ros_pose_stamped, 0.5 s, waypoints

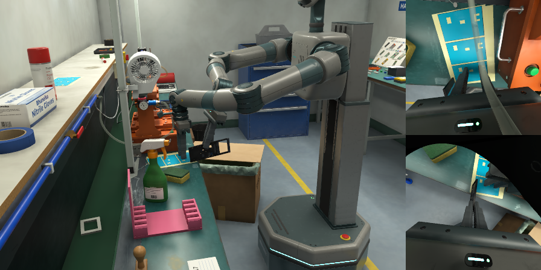R 603 196 70, 30 -6 -95, 22 -97 13, 5. L 703 149 13, 0 0 -100, 20 -98 0, 31. Base. Camera 780 1654 632, -11 -94 -33, -99 13 -3
right_pose: {position: {x: 0.6026, y: 0.1965, z: 0.0701}, orientation: {x: 0.981, y: 0.120, z: 0.147, w: 0.047}}
right_gripper: {position: 0.0049}
left_pose: {position: {x: 0.7034, y: 0.1491, z: 0.0129}, orientation: {x: -0.995, y: -0.099, z: -0.001, w: 0.000}}
left_gripper: {position: 0.0311}
base: {forward: 0.0000, left: 0.0000, turn_left: 0.000}

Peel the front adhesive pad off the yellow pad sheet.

right_pose: {position: {x: 0.6058, y: 0.1865, z: 0.0692}, orientation: {x: 0.981, y: 0.120, z: 0.146, w: 0.047}}
right_gripper: {position: 0.0001}
left_pose: {position: {x: 0.7030, y: 0.1500, z: 0.0057}, orientation: {x: -0.995, y: -0.100, z: 0.001, w: 0.002}}
left_gripper: {position: 0.0314}
base: {forward: -0.0001, left: -0.0001, turn_left: 0.000}
